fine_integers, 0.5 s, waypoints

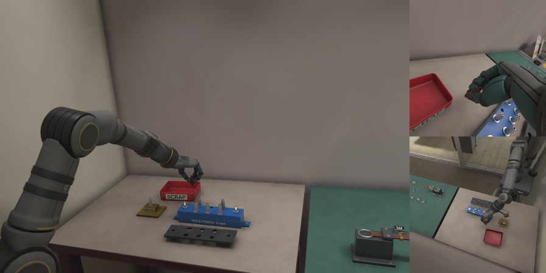R 621 -57 99, 35 11 -93, 55 -83 11, 4, tips 13 31 104, 20 47 106, 5 49 105. Camera -260 -556 534, 86 43 -28, 42 -90 -8
62115,-5665,9930,-29426,-9155,-5899,393,1301,3128,10412,1988,4698,10551,544,4864,10466

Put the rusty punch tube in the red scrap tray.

67447,2416,7556,-28530,-3290,-10781,0,1301,3826,10200,1892,4253,10387,535,4421,10275
